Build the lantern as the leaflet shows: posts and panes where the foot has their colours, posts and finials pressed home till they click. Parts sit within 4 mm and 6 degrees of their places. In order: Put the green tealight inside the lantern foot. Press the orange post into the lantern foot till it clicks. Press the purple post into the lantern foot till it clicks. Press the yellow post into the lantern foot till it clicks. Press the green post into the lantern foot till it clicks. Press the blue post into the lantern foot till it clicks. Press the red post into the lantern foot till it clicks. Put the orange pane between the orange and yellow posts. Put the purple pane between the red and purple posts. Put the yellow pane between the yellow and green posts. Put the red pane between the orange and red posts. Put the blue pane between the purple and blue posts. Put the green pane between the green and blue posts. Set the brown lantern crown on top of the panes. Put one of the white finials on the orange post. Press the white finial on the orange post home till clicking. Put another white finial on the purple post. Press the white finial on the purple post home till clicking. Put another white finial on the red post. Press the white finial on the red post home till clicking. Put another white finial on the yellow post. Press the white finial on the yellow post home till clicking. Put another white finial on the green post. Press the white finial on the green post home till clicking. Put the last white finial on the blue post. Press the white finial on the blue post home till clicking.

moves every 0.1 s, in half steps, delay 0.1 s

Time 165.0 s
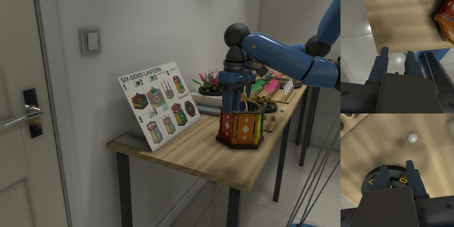C521 R592610600500600499443501582031e650533549 L550577455500600501570500572031e623541431

R447532511500516502500 L494508391498468500500
R466520505500510502500 L494506399500472500500
R484510503 L496506421500478500500
L498504449498486500500
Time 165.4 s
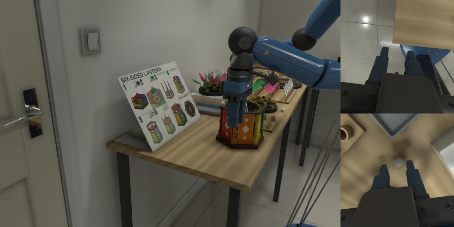C521 R584615601500600499450500587031e642528554 L549578434500600501553499585031e627541431

L499502476
L498500492498498500500
R500500500
hold
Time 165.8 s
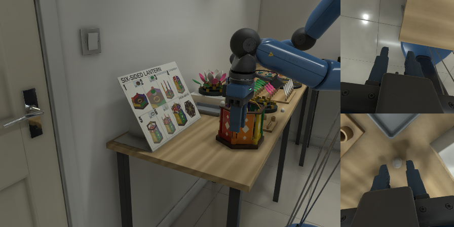C521 R584615602499600499450500587031e642528554 L549578430499600500551500586031e626541431

hold
hold
R502512500502500498500
R502528500
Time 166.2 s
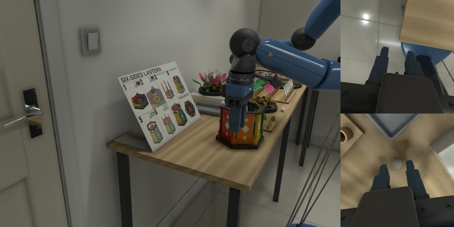C521 R584616602500600500450500587031e642528554 L549579430499600500551500586031e626541431

R502532500
R500526500
R500516500
hold
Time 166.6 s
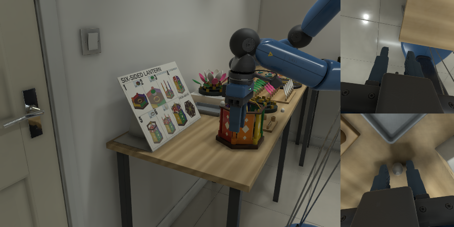C521 R584622601501600500450500587031e638525557 L549579430499600500551500586031e626541431

hold
R502500498500502500469
hold
hold
